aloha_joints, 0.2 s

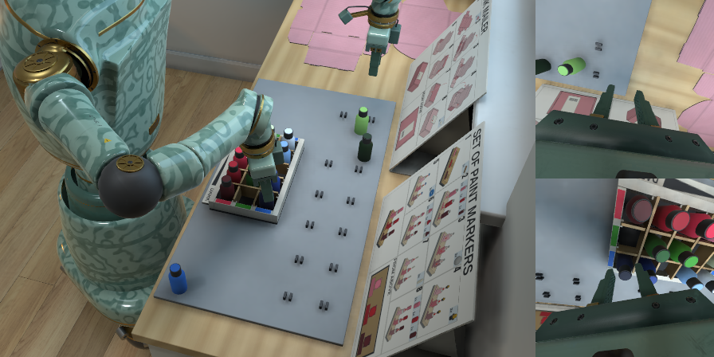R joints 109 43 -104 118 108 -88 77, 486 -157 82, 11 5 -99, -43 91 0, 36. L joints 107 36 -94 70 126 -106 67, 639 264 121, 0 -1 -100, 0 100 -1, 36. Torso joints 198. Base. Camera 718 -927 983, -19 65 -74, 96 28 -1
[1.866, 0.625, -1.645, 1.214, 2.205, -1.844, 1.167, 0.32, 1.910, 0.749, -1.815, 2.059, 1.885, -1.542, 1.344, 0.33, 0.198, 0.000, 0.000, 0.000]

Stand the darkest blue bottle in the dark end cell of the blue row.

[1.866, 0.624, -1.645, 1.215, 2.204, -1.843, 1.168, 0.32, 1.912, 0.749, -1.814, 2.059, 1.887, -1.543, 1.343, 0.33, 0.198, 0.000, 0.000, 0.000]
